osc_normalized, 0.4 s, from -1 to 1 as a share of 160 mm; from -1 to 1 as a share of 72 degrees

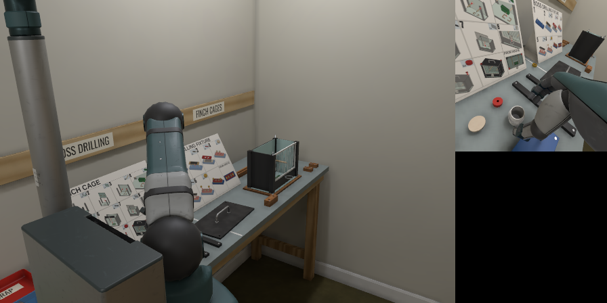R 415 492 86, -16 36 -92, 92 40 0, 58, tips 15 10 124, 21 83 125, 4 83 125. Base. Camera -311 -468 798, 71 63 -31, 66 -75 -2

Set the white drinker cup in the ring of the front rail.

[0.023, 0.112, -0.149, 0.002, 0.001, 0.014, -0.22, 0.000, 0.000, 0.000, 0.000, 0.000, 0.000, 0.000, 0.000, 0.000, 0.000, 0.000, 0.000]
